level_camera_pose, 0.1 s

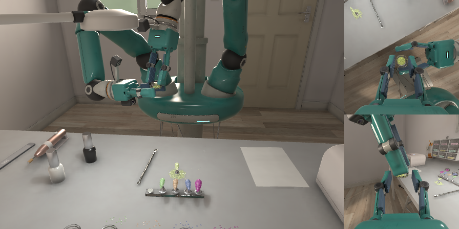R -50 212 650, 88 -14 -45, -45 0 -89, 46. L -48 179 649, -20 94 -28, -80 0 60, 29. Camera 331, -1 41 91, 100 2 0
R488553412588486455455500411046 L488545412480594472420500560029

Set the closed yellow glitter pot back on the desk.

R487553413589486456455500411046 L488545412479594472420500560000
